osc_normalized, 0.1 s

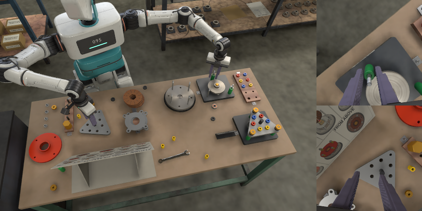R 480 -186 162, 0 0 -100, -94 -34 0, 44. L 460 596 59, 0 0 -100, 72 69 0, 29. Base. Camera 1126 -137 1157, -48 25 -84, 46 89 0

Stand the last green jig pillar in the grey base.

[0.000, 0.000, 0.000, 0.000, 0.000, 0.000, 0.31, -0.001, 0.000, 0.029, 0.000, 0.000, 0.000, 0.44, 0.000, 0.000, 0.000]
